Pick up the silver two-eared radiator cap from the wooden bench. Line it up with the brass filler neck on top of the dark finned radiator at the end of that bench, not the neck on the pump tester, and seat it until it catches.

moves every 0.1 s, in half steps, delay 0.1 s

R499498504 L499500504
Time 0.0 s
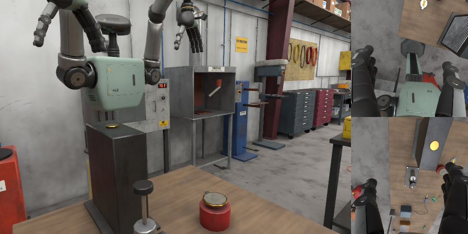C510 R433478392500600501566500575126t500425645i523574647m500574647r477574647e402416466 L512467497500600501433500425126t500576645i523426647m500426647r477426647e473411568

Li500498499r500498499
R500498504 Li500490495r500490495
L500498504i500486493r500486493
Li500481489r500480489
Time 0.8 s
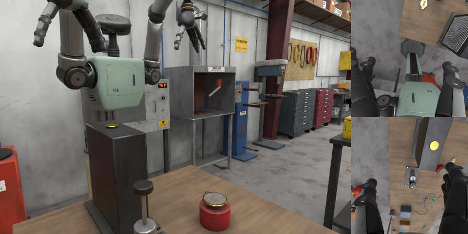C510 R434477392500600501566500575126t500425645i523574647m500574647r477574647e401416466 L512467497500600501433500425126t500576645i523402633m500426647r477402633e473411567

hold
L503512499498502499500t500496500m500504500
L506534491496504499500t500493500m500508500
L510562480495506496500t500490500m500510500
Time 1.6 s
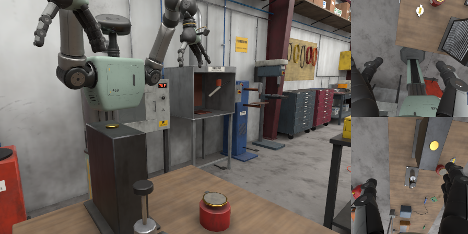C510 R434477392500600501566500575126t500425645i523574647m500574647r477574647e401416466 L515488488504600494428499431102t500562646i523398629m500442647r477398629e493416570

L513596462490512494500t500494499m500511500e560540485
L512600464488510493500t500494499m500510500e552542478
L514600465488510493500t500493499m500504500
L517600464490512494500t500492500m500504500
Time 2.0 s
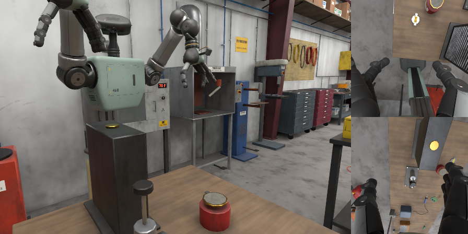C510 R433477392500600501566500575126t500425645i523574647m500574647r477574647e401416466 L519509479507599487422497437082t500554645i523398629m500454647r477398629e508425567

L517600464490512494500t500491500
L515600463490510494500t500498500i500501501m500509499r500501501
L516600465490510492500t500487500i500504503m500526496r500503503
L515600467490512492500t500501500i500500499m500499500r500499500
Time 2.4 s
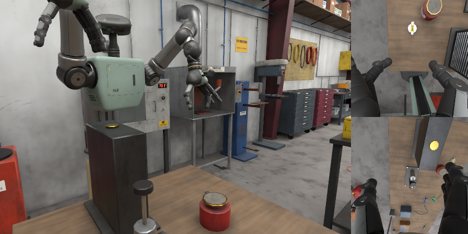C510 R434478392500600501566500575126t500425645i523574647m500574647r477574647e401416466 L522531470510597479417496444069t500548645i523398630m500461646r477398630e516435560

L513598467490512494500t500498500i500499499e539568462
L515598467490510494500t500497499i500497498m500490501e536574463
L516602470490510494500t500499500m500494500
L517600468490512492500e527580464
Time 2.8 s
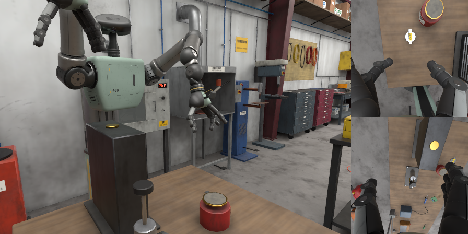C510 R433478392500600501566500575126t500425645i523574647m500574647r477574647e401416466 L526553462512595471413497451066t500543645i523397629m500460647r477399630e523449552

L515600467490512492500r500498498e529588466
L514602469490510494500t500501500e528598472
L514602471490510494500e529610481
L516602472490512492500e522612483
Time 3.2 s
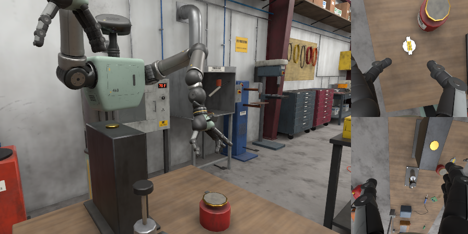C510 R434478392500600501566500575126t500425645i523574647m500574647r477574647e401416466 L529576454514592464409498459069t500544645i523397629m500457646r477399631e529467545

L516604472490512492500e507596477
L511588477491510494500
L509566484493508495500
L506538491
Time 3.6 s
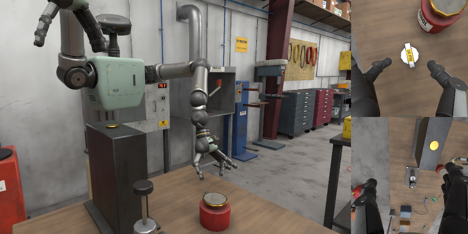C510 R434477392500600501566500575126t500425645i523574647m500574647r477574647e401416467 L531596448515589457406499466069t500544645i523397629m500457646r477399631e532486541

L501514498
L499502502498500499500
hold
hold
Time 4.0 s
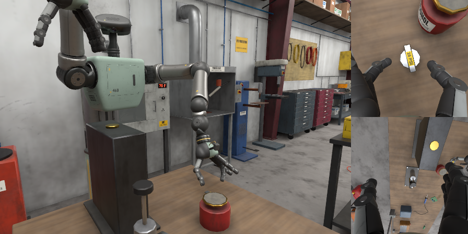C510 R433477392500600501566500575126t500425645i523574647m500574647r477574647e401416467 L532600447515588456405500467069t500544645i523397629m500457646r477399631e531491540

L500508500
L500524496
L500538494500502500500
L500546494
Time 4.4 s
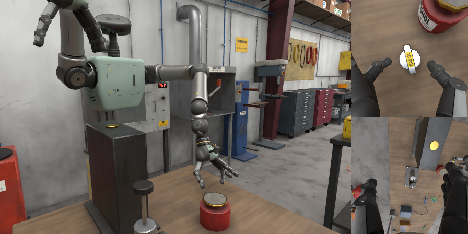C510 R434477392500600501566500575126t500425645i523574647m500574647r477574647e401416466 L532603446515588456405500467069t500544645i523397629m500457646r477399631e530493539

L499546497
L497540501
L499528502
L499520504e496528499
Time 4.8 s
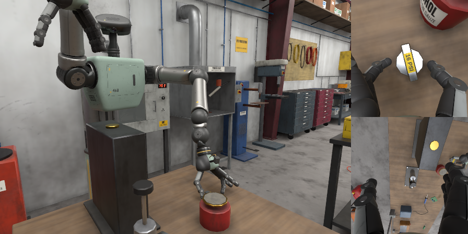C510 R434478392500600501566499575126t500425645i523574647m500574647r477574647e401416466 L532613445515588455405500468069t500544645i523397629m500457646r477399631e528500536

L500514504
hold
hold
hold
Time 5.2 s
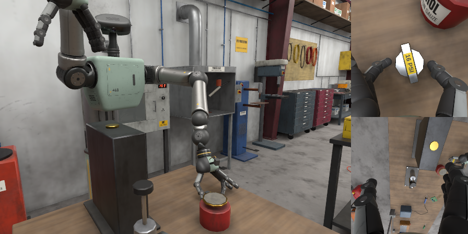C510 R433477392500600501566500575126t500425645i523574647m500574647r477574647e402416467 L532614444515588454405499468069t500545645i523397629m500458646r477399631e528503537

L500504504t500498500m500502500r500498498
L499502504t500494500m500506500
L499500504t500491500m500509500
Lt500488500m500512500r500498498
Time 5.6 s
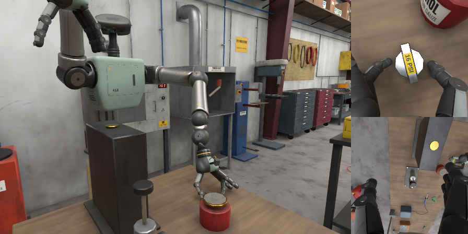C510 R434478392500600501566500575126t500425645i523574647m500574647r477574647e402416466 L532614444514588455405499468065t500543645i523397629m500460646r477399631e528503537

Lt500488500m500506500
Lt500496500m500505500r500499499
Lt500495499i500504503m500509498r500501501
Li500508506m500511498r500505504
Lt500493499i500506505m500511498r500507505
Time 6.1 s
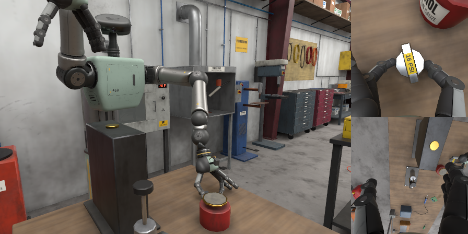C510 R433477392500600501566499575126t500425645i523574647m500574647r477574647e401416466 L532614444514588455405499468053t500538645i523400631m500467646r477401633e528503537

Li500506505r500507505
L502498505t500492499i500507505r500507505
L502480505r500507504
L500454504i500507504r500507504
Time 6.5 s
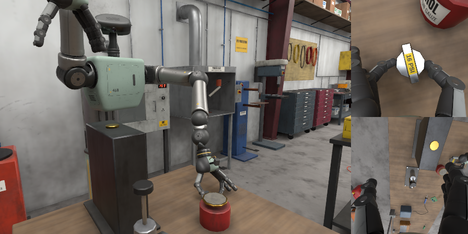C510 R434478392500600501566499575126t500425645i523574647m500574647r477574647e401416466 L532614445514588455405499468052t500538645i523408638m500468646r477409639e529502537

L496422500498504499500i500507504r500506503
L491402501500510500500i500507504r500506503
L486394499500514500500i500507504r500506503
L482394497500518500500
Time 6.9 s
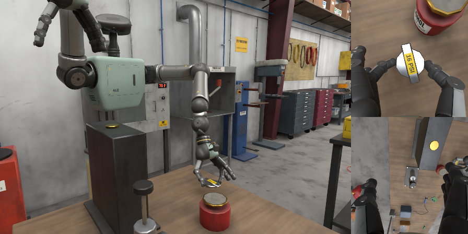C510 R434477392500600501566499575126t500425645i523574647m500574647r477574647e401416467 L531597444513588454404500473052t500538645i523416642m500467646r477418643e531492540

L476400495502520501500i500504502r500504502
L471400493500518500500
L467400491500518500500
L462402491500520500500
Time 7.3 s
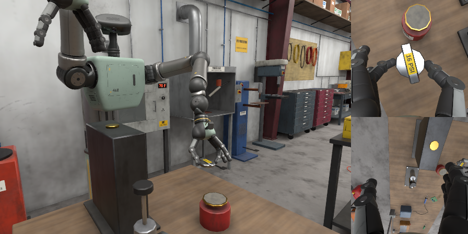C510 R434477392500600501566500575126t500425645i523574647m500574647r477574647e401416467 L525576443507588453401500486052t500538645i523421645m500467646r477422645e531478543

L462404491502520501500
L461400491500518500500
L461404491500518500500
L459404490499520502500
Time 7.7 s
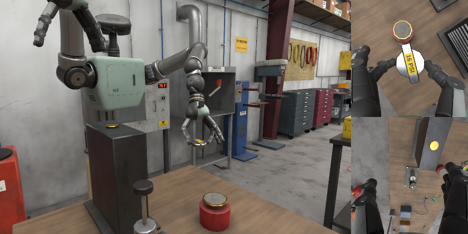C510 R434477392500600501566499575126t500425645i523574647m500574647r477574647e401416467 L517555440500588453400500500052t500538645i523421645m500467646r477422645e529465545

L455408489499520502500
L449414488500518500500
L439416484500518500500
L429424483502518501500
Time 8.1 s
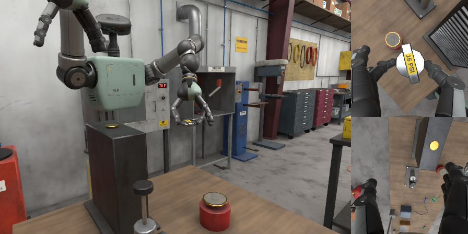C510 R434477392500600501566500575126t500425645i523574647m500574647r477574647e401416466 L507536438493588453401500515052t500538645i523421645m500467646r477422645e524455546

L424436480502518501500
L416446477500520500500
L410462477500520500500
L408476476500518500500
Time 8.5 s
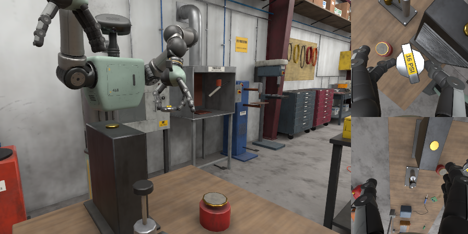C510 R433477392500600501566500575126t500425645i523574647m500574647r477574647e401416467 L489523432487589456404500529052t500538645i523421645m500467646r477422645e516448541

L404488477497518501500
L406498477497518501500
L423504482500516500500
L444506489500512500500
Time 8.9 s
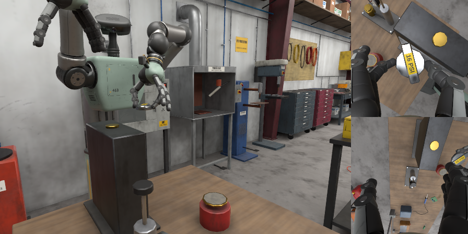C510 R433478392500600501566500575126t500425645i523574647m500574647r477574647e402416466 L469521427480588458409500541052t500538645i523421645m500467646r477422645e507447533

L474504496
L493500501
hold
hold
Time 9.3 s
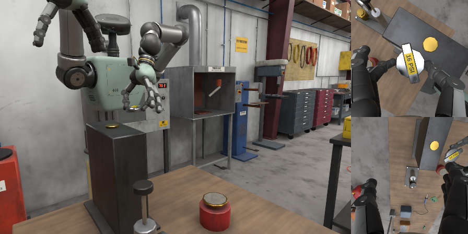C510 R433478392500600501566499575126t500425645i523574647m500574647r477574647e402416467 L463522425479588458411500545052t500538645i523421645m500467646r477422645e503447529

hold
hold
L498498506
hold
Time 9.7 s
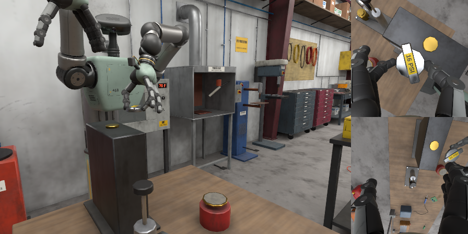C510 R433477392500600501566499575126t500425645i523574647m500574647r477574647e402416467 L464522425479588458410500545052t500538645i523421645m500467646r477422645e503447529

L500496506
hold
hold
hold
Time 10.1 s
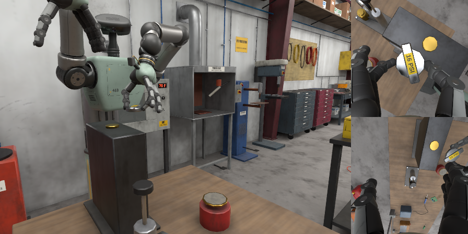C510 R434477392500600501566499575126t500425645i523574647m500574647r477574647e402416467 L463522426479588458410500545052t500538645i523421645m500467646r477422645e503447529

L482500497
L462502491
L447504487
L439506484
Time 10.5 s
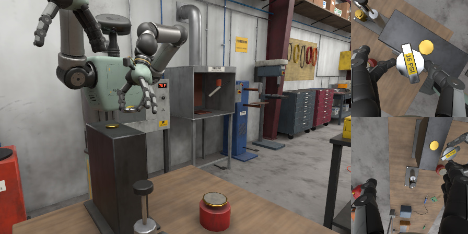C510 R434477392500600501566500575126t500425645i523574647m500574647r477574647e402416467 L458523424479588458410500544052t500538645i523421645m500467646r477422645e501448528

L441510485
L449514488
L468522494
L484530498
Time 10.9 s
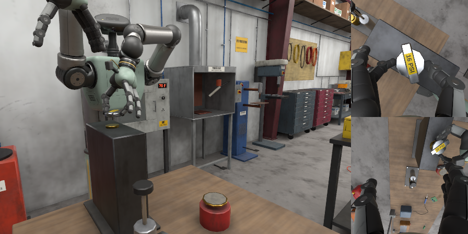C510 R433478392500600501566499575126t500425645i523574647m500574647r477574647e402416467 L446526420479589459410500545052t500538645i523421645m500467646r477422645e493449522

L495528502
L499520504
L500514504
L499510504
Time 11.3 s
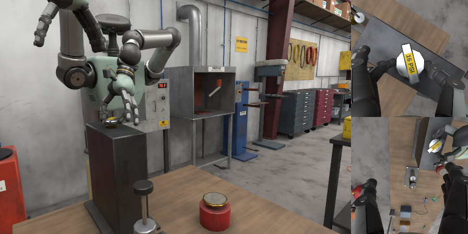C510 R434478392500600501566500575126t500425645i523574647m500574647r477574647e402416467 L445532420479588458410500544052t500538645i523421645m500467646r477422645e493452519

L499506504
hold
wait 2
Lt500497500m500505500
L500506504t500499500m500500501
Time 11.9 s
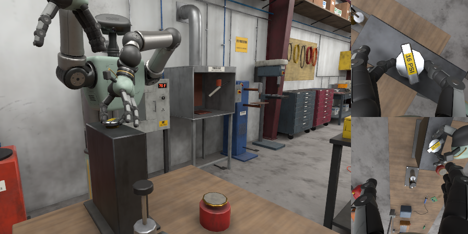C510 R433477392500600501566499575126t500425645i523574647m500574647r477574647e402416466 L445533420479588458410500544052t500537645i523421645m500467646r477422645e493453519

Lt500501500m500499500
hold
Lt500501500m500500499
Lt500502500m500499500
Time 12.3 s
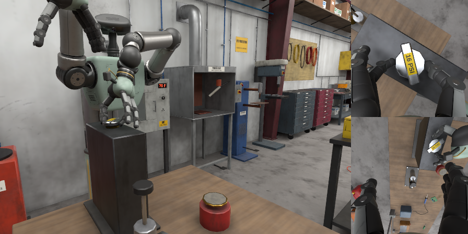C510 R433478392500600501566499575126t500425645i523574647m500574647r477574647e402416466 L445533420479588458410500545055t500539645i523421645m500465647r477422645e493453519

Lt500506500i500498499m500495500r500498499
L499496504t500508500i500488493m500492500r500491495
L499488504t500505500i500484490r500481489
L499476504t500502500i500483489r500480487
L500468504i500488491
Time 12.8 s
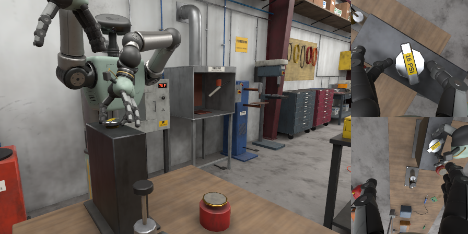C510 R434478392500600501566499575126t500425645i523574647m500574647r477574647e402416467 L445533420479588458410500545068t500545645i523412640m500459646r477413641e493453519

L504466501i500492494
L520472493
L536482484i500497498r500497498
L544492481
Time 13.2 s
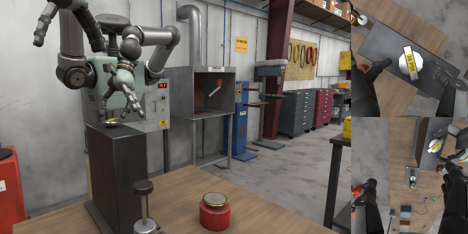C510 R433477392500600501566499575126t500425645i523574647m500574647r477574647e402416467 L447527419479588458410500545069t500545645i523398630m500458646r477403634e492450520

L539500483r500496496
L526510489i500499499r500496496
L512516496i500498498
L503516503
